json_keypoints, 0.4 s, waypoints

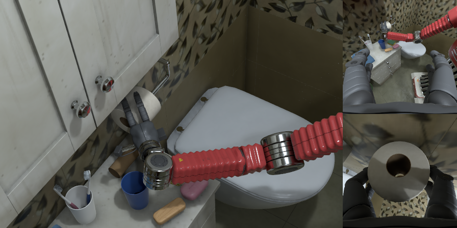R 646 -562 376, 11 -98 -17, 14 -15 98, 91, tips 18 -56 148, 18 51 148, -18 52 147, -18 -53 147. L 471 88 606, 0 -90 -43, -100 2 -5, 126, tips 18 74 147, 18 -74 147, -18 -74 147, -18 74 147. Camera 638 432 1614, -6 -61 -79, -98 18 -7
{"right": {"points": [632.9, -444.9, 396.4, 638.0, -554.0, 322.0, 653.9, -570.9, 430.5], "thumb": [18.4, -55.8, 147.5], "index": [18.4, 51.2, 147.7], "middle": [-18.4, 52.4, 147.1], "ring": [-18.4, -53.4, 147.1]}, "left": {"points": [471.5, 196.2, 657.6, 398.5, 89.7, 602.2, 544.4, 86.4, 609.0], "thumb": [18.4, 74.0, 146.6], "index": [18.4, -74.1, 146.5], "middle": [-18.4, -74.1, 146.5], "ring": [-18.4, 74.1, 146.5]}}

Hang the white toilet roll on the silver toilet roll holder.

{"right": {"points": [596.2, -483.7, 397.8, 601.2, -593.2, 329.0, 615.0, -609.2, 423.6], "thumb": [18.4, -53.5, 147.8], "index": [18.4, 44.5, 147.5], "middle": [-18.4, 43.4, 147.1], "ring": [-18.4, -41.8, 147.4]}, "left": {"points": [471.0, 196.2, 657.5, 398.1, 89.7, 602.0, 544.0, 86.4, 609.0]}}
